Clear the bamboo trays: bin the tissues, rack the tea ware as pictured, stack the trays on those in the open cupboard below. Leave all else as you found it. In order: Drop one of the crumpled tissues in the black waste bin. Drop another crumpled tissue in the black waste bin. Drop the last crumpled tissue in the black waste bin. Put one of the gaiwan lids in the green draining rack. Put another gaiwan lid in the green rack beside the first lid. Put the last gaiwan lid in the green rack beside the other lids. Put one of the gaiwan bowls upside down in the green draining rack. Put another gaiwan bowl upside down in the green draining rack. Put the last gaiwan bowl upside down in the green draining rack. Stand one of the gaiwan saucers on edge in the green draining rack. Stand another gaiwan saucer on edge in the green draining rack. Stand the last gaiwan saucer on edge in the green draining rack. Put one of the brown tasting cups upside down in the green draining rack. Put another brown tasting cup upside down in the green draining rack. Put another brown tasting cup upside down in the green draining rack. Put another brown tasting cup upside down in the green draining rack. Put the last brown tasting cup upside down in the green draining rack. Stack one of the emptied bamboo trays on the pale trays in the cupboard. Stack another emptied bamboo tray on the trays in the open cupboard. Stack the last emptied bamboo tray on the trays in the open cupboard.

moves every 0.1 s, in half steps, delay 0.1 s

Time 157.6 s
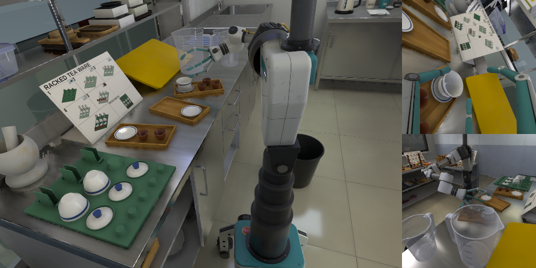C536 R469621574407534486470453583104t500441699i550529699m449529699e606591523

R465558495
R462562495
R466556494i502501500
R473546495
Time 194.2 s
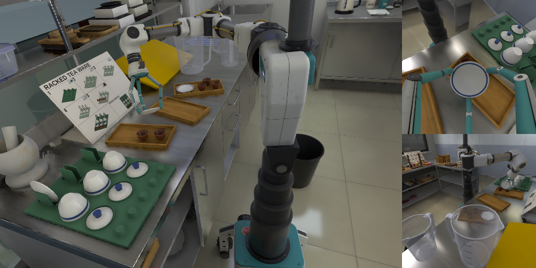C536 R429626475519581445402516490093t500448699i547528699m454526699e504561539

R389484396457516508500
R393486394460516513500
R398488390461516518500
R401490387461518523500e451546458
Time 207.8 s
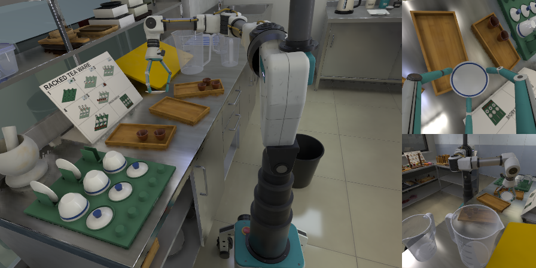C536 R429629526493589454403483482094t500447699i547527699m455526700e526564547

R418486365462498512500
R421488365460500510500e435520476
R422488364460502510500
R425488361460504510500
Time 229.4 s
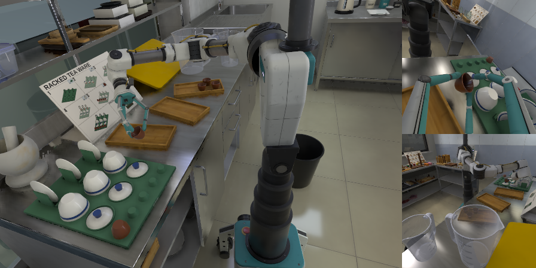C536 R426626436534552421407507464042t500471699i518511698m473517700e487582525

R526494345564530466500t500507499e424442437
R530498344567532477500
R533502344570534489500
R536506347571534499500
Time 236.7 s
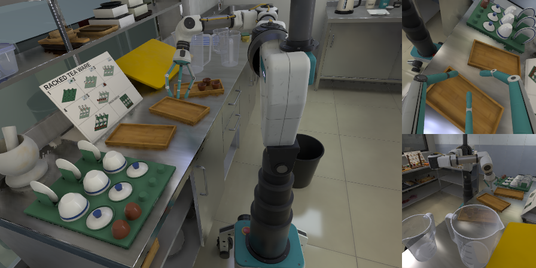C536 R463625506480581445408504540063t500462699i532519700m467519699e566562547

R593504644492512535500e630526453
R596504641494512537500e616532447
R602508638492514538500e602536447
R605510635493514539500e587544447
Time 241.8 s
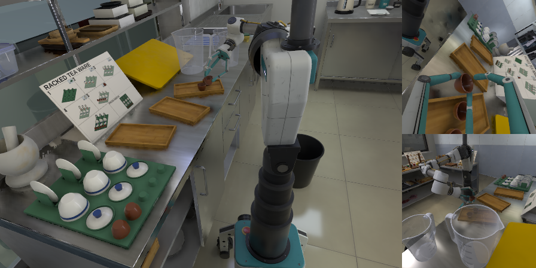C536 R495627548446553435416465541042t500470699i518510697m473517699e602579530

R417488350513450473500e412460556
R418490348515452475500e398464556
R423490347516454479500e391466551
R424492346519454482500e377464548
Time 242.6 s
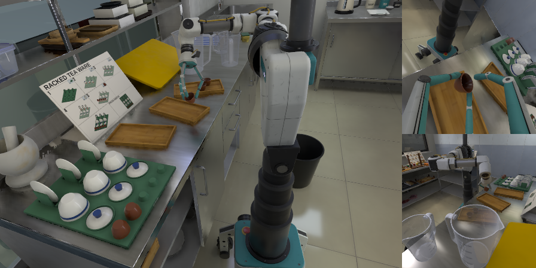C536 R472627498501574433402487485042t500470700i518510697m473517699e567565547

R434498339524460496500
R437500339526462498500
R439500337525464503500e311452468
R440500336527464505500e309448451
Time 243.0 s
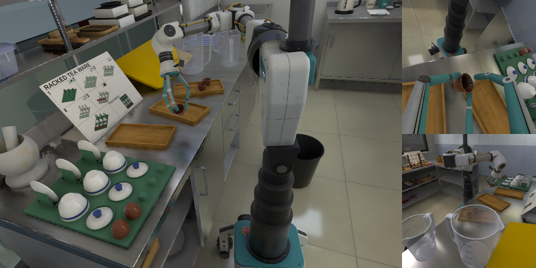C536 R462628472518583446408494461042t500470700i518510697m473517699e536558549

R443502336527464508500e311446429
R444504335528464512500e311454410
R447506335528466515500e321458391
R450506335528466518500e332460373
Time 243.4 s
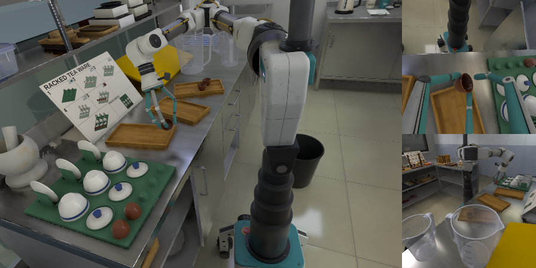C536 R452629447524591465419499441042t500470700i518510697m473517699e503549538

R451506333528468520500e345460355
R454510333529466525500
R457512334529468528500
R458512332529468530500
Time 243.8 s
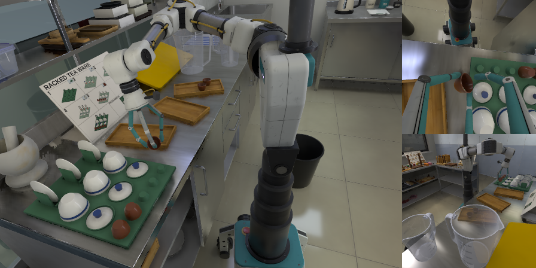C536 R443632421519597486432502426042t500470700i518510697m473517699e475542513

R464512341528470532500e415470316
R469514355525472532500
R474510383521478527500
R482508415514484520500
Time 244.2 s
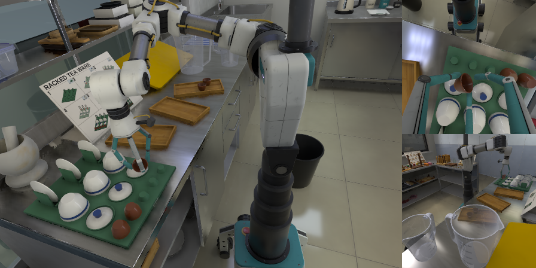C536 R436634396503600504445505416042t500470700i518510697m473517699e458537482

R488504447508490514500
hold
hold
hold
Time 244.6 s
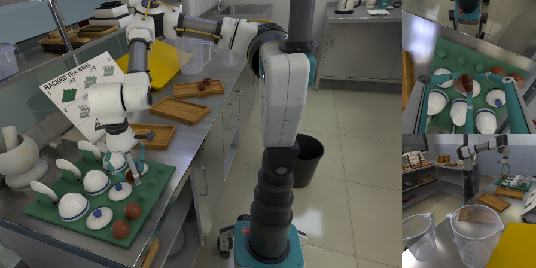C536 R433635387495599509450505414042t500470700i518510697m473517699e455537467

hold
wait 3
R503498497
R506500497
hold
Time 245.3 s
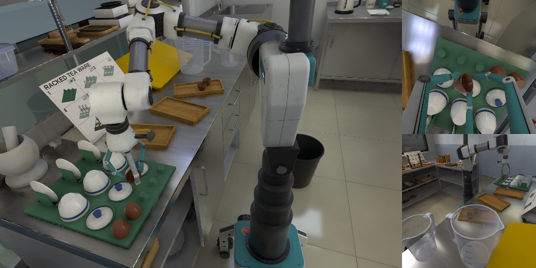C536 R433635388494599509450505413042t500470700i518510697m473517699e455536468

hold
R501498499
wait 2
R506516494501500499500
R509536492
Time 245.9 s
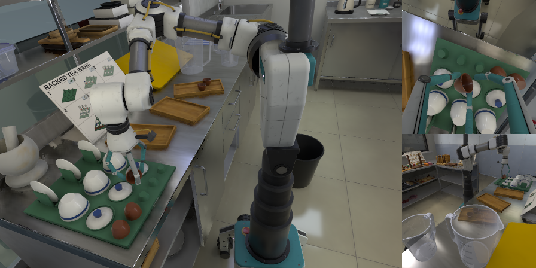C536 R433635388494599509450505413042t500470700i518510697m473517699e455537468

R512548489
R512544489
R513524485499500499500
R516506479494500497500e499506499
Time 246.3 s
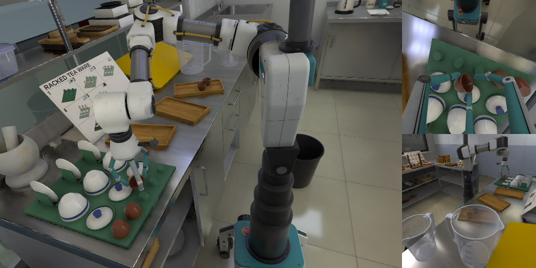C536 R435642387495599509450506413042t500470700i518510697m473517699e454540465

R516494476490500496500
R516492473489500494500
R516498473486500491500
R515504475483500491500
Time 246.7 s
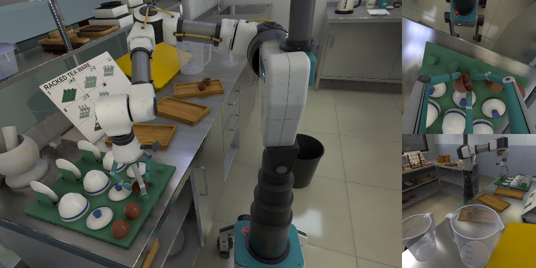C536 R437642383497600505450503413043t500470700i518510697m472516699e454541465

R515512478486500491500
R513518482489500494500
R512522483493498496500
R509524486
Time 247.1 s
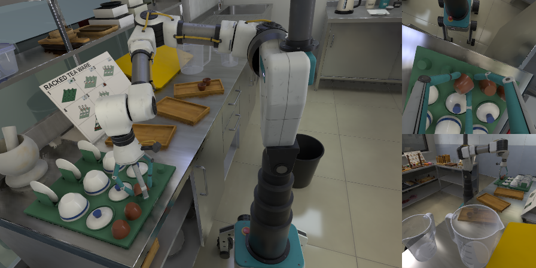C536 R440644379502600497450499413042t500470700i518510697m472516699e453545467

R506518492
R503510494t500505499m505493499
Rt500502499m502498499
Rt500499500m499500500
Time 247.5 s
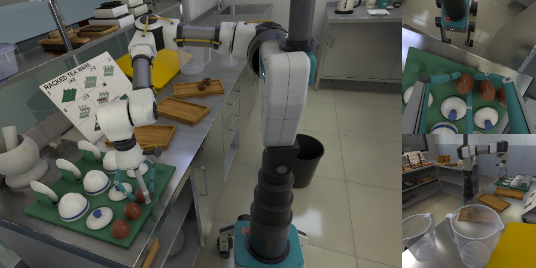C536 R441647377503600496451498413042t500470700i518510697m472516699e453548467

Rt500499500i501501500m499501500
Rt500498500i502501500m498501500
Rt500498500i503502500m498501500
Rt500497500i503502500m497501500
Ri505503501m499500500
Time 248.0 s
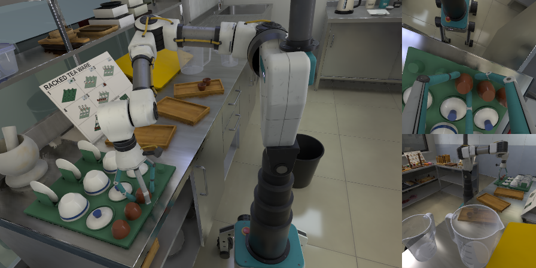C536 R441648377503600496451498413048t500467699i520512697m470518699e453548467

Ri507504502m501499500
Ri507504502
hold
Ri503501501
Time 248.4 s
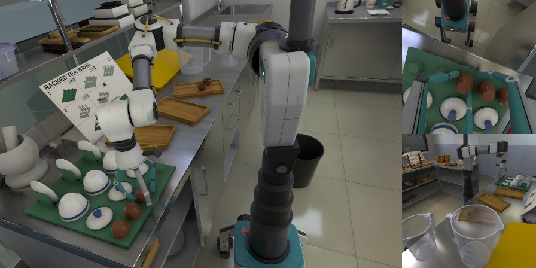C536 R441648377503600496451498413055t500466700i528516699m470518699e453548467

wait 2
R501476499
R501452499500502500500t500497500i502502500m498501500
R503422509500504500500i503502500m497501500e509456521
R505410528499510496500t500497500e517450541
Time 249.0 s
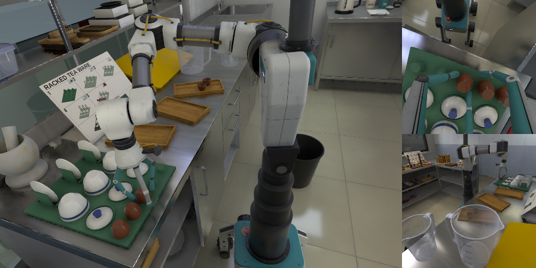C536 R441645377503600496451498413057t500465700i530517700m470518699e453546468

R508422572495518489500e528464590
R512446613491528481500e541484632
R517468645488534476500e556504662
R521478657486536474500e570516668
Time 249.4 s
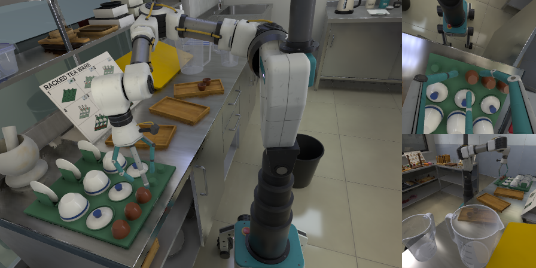C536 R442632387507599492443498418062t500462699i532519700m467518699e457540480

R523482660485538476500e587522669
R525486659486538477500e601522661
R528488659486538480500e617524654
R530488659485536481500e630530644
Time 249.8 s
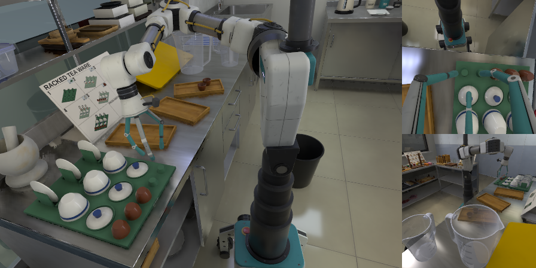C536 R446629413518596481427500432062t500462699i532519700m467518699e471542509

R533486659485536484500e646530635
R536490659485536487500e654534621
R536490659485538490500e663538607
R538492658485538493500e671540591
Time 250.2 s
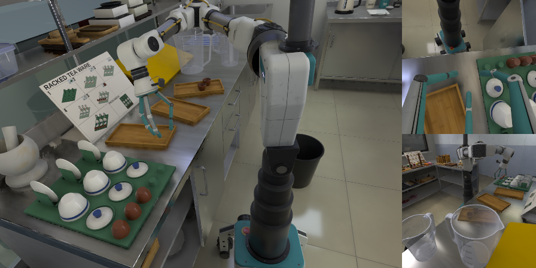C536 R451627439521592467414502449062t500462699i532519700m467518699e494547532

R540492658485536495500e674540575
R543492658484536498500e677540558
R545492657483536500500
R547494657483536502500
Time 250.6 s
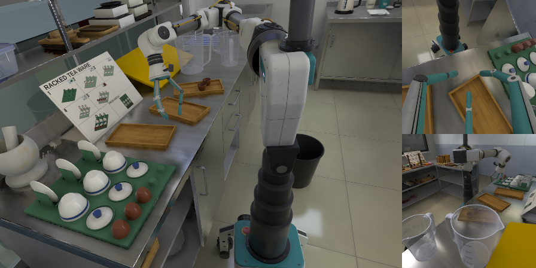C536 R456626465515588454405500469062t500462699i532519700m467518699e523554546

R552496655484536504500
R553498654484536507500
R555498653484536510500
R556498654486538514500e638540476
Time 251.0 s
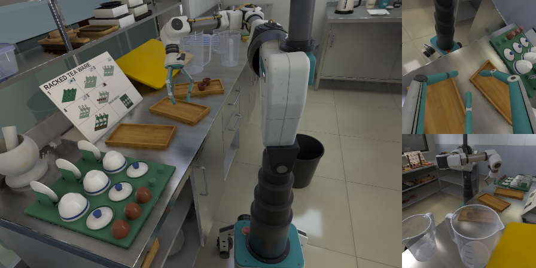C536 R464625491502582443401496490062t500462699i532519700m467518699e552561549

R557500653487538515500e628540472
R562502651487538518500e617542466
R563502650485538519500e601538464
R565502649487538521500e591536462
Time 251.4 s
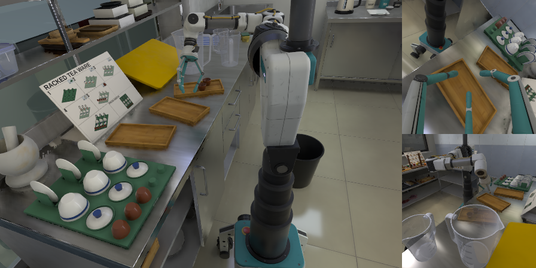C536 R471624517482576438402487513062t500462699i532519700m467518699e575568545

R566506647488538525500e574532465
R567506646490538527500e567538463
R569506644489538529500
R572508642491540531500
